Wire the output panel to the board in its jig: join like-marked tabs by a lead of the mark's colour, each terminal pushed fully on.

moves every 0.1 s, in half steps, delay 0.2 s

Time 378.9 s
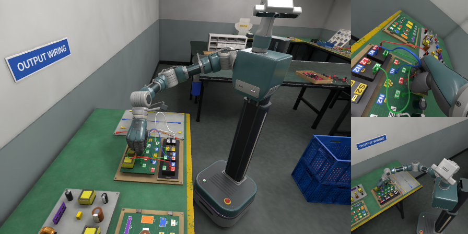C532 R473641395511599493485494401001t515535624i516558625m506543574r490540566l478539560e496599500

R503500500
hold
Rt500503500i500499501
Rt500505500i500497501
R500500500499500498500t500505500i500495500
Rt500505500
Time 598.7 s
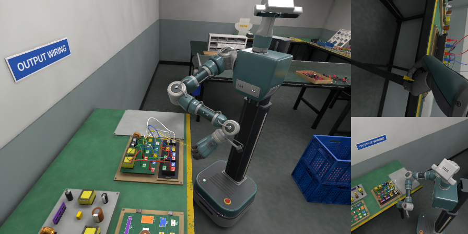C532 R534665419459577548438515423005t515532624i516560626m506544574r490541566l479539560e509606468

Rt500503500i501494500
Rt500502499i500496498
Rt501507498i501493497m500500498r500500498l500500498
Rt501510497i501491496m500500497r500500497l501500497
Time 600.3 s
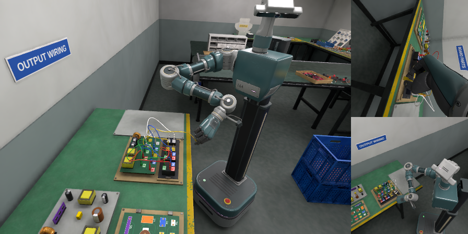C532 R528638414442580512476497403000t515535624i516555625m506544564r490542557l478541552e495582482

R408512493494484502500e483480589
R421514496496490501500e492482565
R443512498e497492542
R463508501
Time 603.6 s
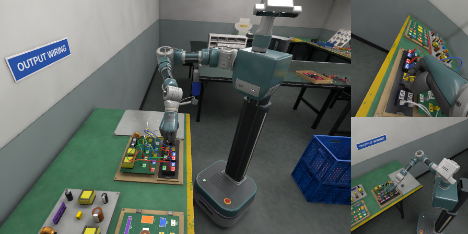C532 R504640411509599491479493403000t513535624i518555625m506545563r490543556l478542551e491574518

R504510502t503513496i501486495
hold
hold
R503508500
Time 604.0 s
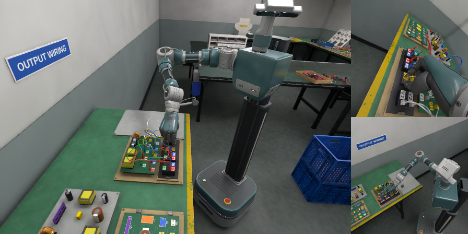C532 R505641411508599491478493403000t513535624i517555626m506545563r490543556l478542551e491575518

hold
Rt503517495i503482493r499500500
R501510502t505527489i505472486m500500501r500500501l501499501
R501512502t506534484i506466480
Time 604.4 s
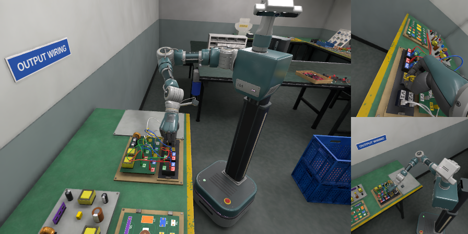C532 R505641411508599491478493403000t513535624i517555626m506545563r490543556l478542551e491575518

R502516503t506535483i505466479l501500500
R502520503i506466479m500500499r500500499
R502522503
R502526503
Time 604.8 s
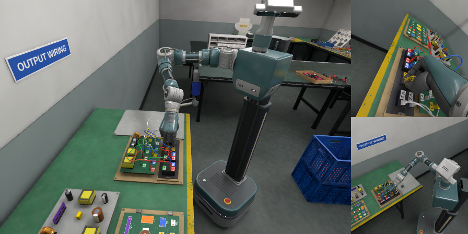C532 R504641411508599491478493403000t512536624i517553625m506545564r490543557l478542551e491575518

hold
hold
hold
R501506502t508532485i506469482m500500501r499500501
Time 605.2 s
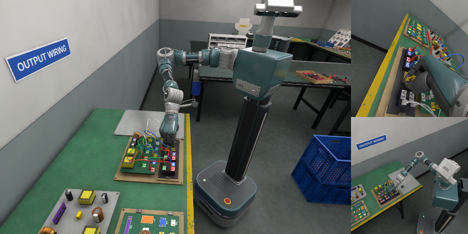C532 R504643411508599491478493403000t511536624i517553625m506545562r490543556l479542551e491576517

R503496500t506519493i503483492m500498504r500499504l501498502
R503496500t504504499i500500498m500499506r500498508l500499504
Rt503498500i499506500m500499506r500499506l500498505
Rt503498500i499507500m500500505r500499503
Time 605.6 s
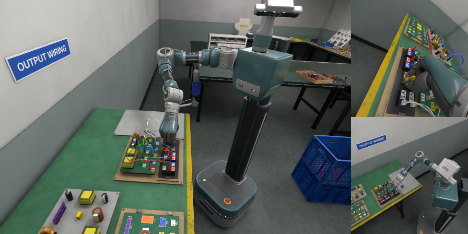C532 R504642411508599492478494403000t512535624i516554625m506544565r490542558l479541552e491575517

Rt503498501m500500504r500500502
Rt503499501m500500505r500500502l500500502
Ri500500501m500500506r500500502
Rt500501500m500500506
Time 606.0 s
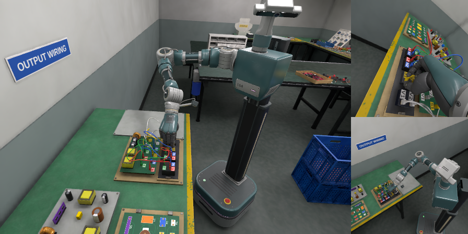C532 R504642411508599492478494403005t515532624i515561625m506544571r490541564l478539557e491575517

R503496500502498499500i500499500r500499501l501500502
R500488503502490496500
R498480504502486496500m499500502
R498486504m499500501
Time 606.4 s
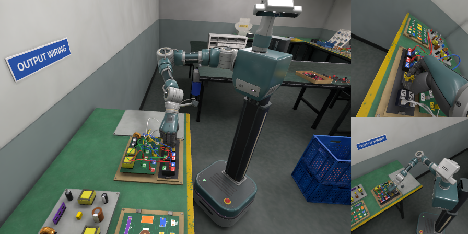C532 R504641411509599492479494402004t516533625i516560626m506543577r490540566l479539559e491574518

Rm500500497
hold
hold
R503488500m500500498
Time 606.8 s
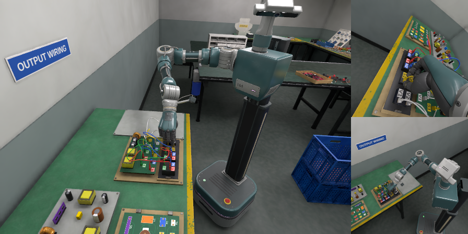C532 R504639412511599493484495401004t515533625i516560625m506544577r490540566l479539560e491572518

R504474499
R504456495e497472500
R503446490
R502460493
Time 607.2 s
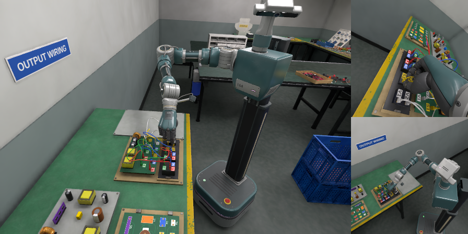C532 R504636412511599494484495401004t515533625i516560625m506544574r490540566l479539560e490570518

hold
hold
hold
hold
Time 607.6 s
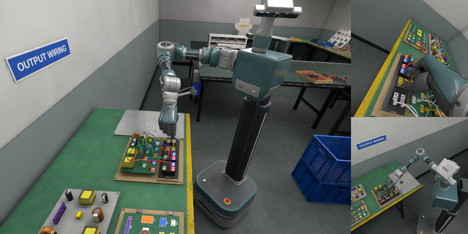C532 R504629411511599493484495401004t515533625i516560625m506544574r490540566l479539560e490567518

Rm500495501r500496502l501498502
Rm500499505r499501507l500501506
Rm499503508r499501508l499501507
Rm499503509r499502508l499501507
Rm499504509r500503508l499502507
Rm500503507r500504508l500503507
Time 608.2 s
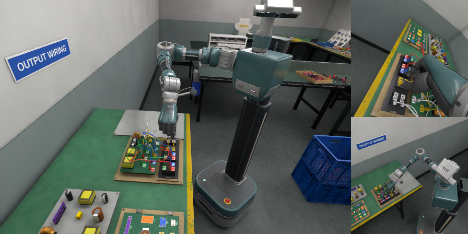C532 R504629411511599493484495401004t515533625i516561625m506544581r489540573l478539566e490567518

Rm500502506r500504508l500503507
Rm500501505r499503507l500503506
Rm500500505r499501506l499502505
Rm500500505r500501505l500501504
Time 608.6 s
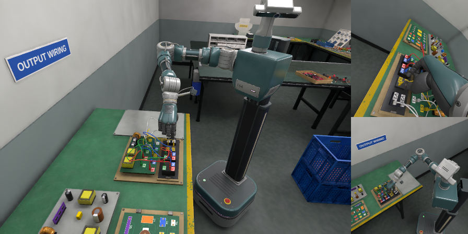C532 R504629411511599493484495401006t515533625i515561625m505547590r489544584l478542575e490567518

Rm500500505r500500504l500500504
Rm500500505r500500504l500500504
R504492499m500500505r500500504l500500504
R511454494m500501505r500500504l500500504
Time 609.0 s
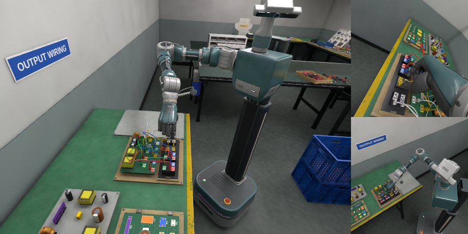C532 R504629411511599493484495401006t515533625i515561625m505546597r489545590l478544581e490567518

R520414490m500501505r500500504l500501504
R528396491501506502500m500501505r500501504l500501504
R530406497504514502500m500501505r500501504l500501504e504448492
R529444508505522504500m500502505r500501504l500501504
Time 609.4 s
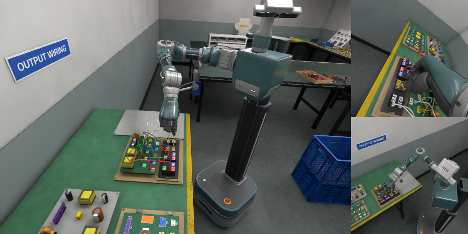C532 R506617409511599493484495401006t515533625i516560625m505547603r489545596l478544586e491561517

R527486519506530505500m500502505r500501504l500501504
R526514523508536507500m500502505r500501504l500502504
R524522524508538507500m500503505r500501504l500502504
R524524524506538508500m500503505r500501504l499502504
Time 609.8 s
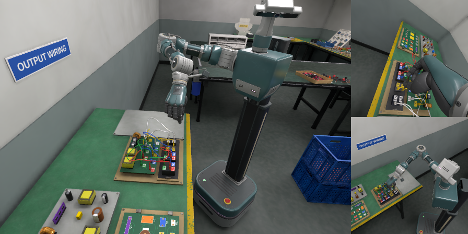C532 R512608412507600495466498406006t515533625i516561626m505548609r489546601l478546592e491555516

R522526526506536508500m500503505r500502504l499502503
R521530527506536505500m500503505r500502504l499502503
R518532527504538502500m499504505r500502504l500502503e497502477
R516534528503538500500m499504504r500502504l500502503e499506476
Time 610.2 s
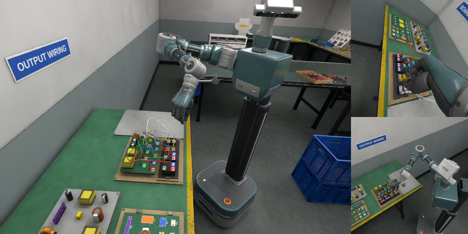C532 R515613418501600499442499419007t515533625i516561626m505550614r489548606l477548596e491555511

R513536530503538500500m500504504r500502504l500502503e499510476
R514538532501538502500i500499500m500504504r499503504l499502503
R514536532500538500500m500503504r499503504l499503503
R515536529500538500500m500503504r499503504l499503503
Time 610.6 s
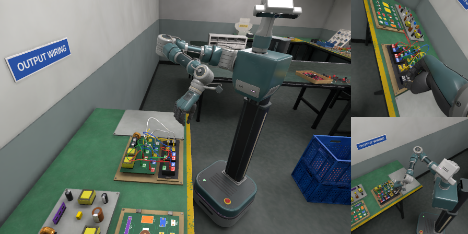C532 R518621424500600500421500438009t515533625i516561626m504555620r489551612l476551601e491557505

R512534529500536500500m500503503r500503503l499503503
R509522518501522502500r500503503l499503502
R505508506r500503503l499503502
Rr500503503l499503502
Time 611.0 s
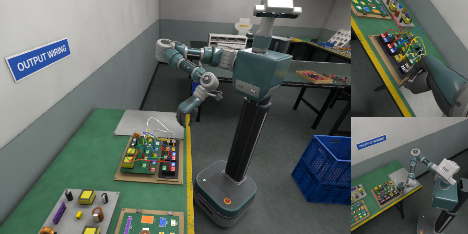C532 R520629430500600500408500461011t515533625i516560626m504558624r488555617l475555605e490562500

Rr500503503
R504496499t500498500i500502500m501489488r501489491l504490493
R507476499t499493500i499507500m502482460r503478461l507478468
R509454498t500487500i499513500m502487453r502485452l504483456
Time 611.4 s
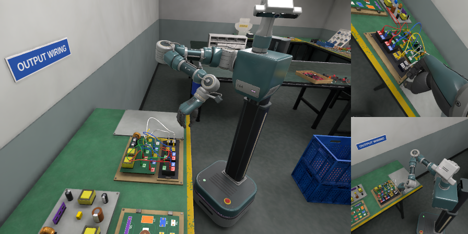C532 R521629430500600500407500462010t515533625i516560625m504556622r488556618l475555605e490562500

R510444500t500484500i499517500m501499469r501495464l501495465e504464505
R512444499t500482500i500518500m500501490r500503484l499503486e504462505
R512444499t500482500i500518500m500499498l500501496e505466504
R512444499t500482500i500518500m500500498r500501497e503468508
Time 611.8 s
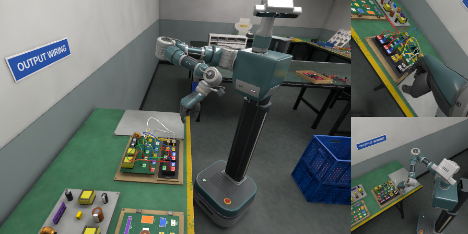C532 R522618430500600500408500462030t515516625i515578626m506544577r490539570l479539561e491556500

R512444499t500482499i500517499m500501497r500500498
R512448499t500483498i500515498
R507468499i500510498m500500499
R504488499
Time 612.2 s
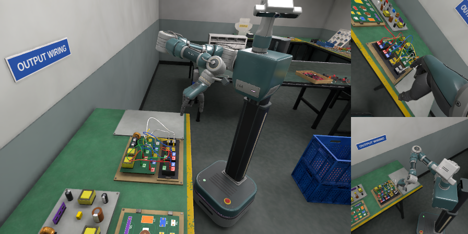C532 R524607430500600500408500462065t515493624i515601625m506544574r490540567l479539560e492549500

hold
hold
hold
hold
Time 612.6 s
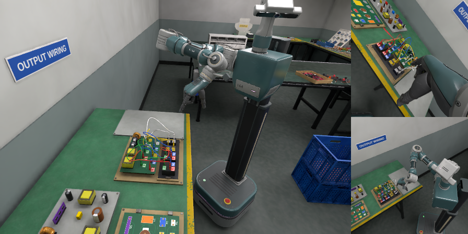C532 R524605430500600500408500462072t515487623i515606624m506544574r490540566l479539560e493548500

hold
hold
hold
hold
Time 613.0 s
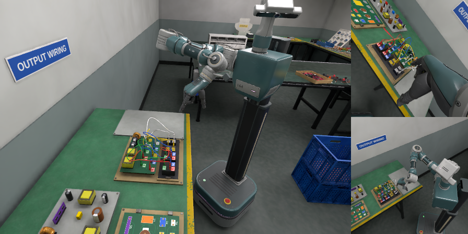C532 R524605430500600500408500462072t515487623i515606624m506544574r490540566l479539560e493548500

hold
hold
hold
hold
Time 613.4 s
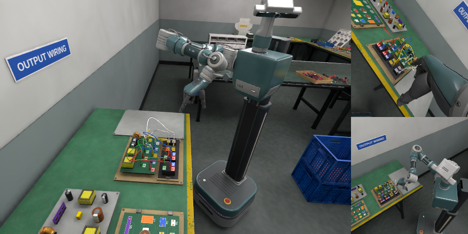C532 R524605430500600500408500462072t515487623i515606624m506544574r490540566l479539560e493548500

done
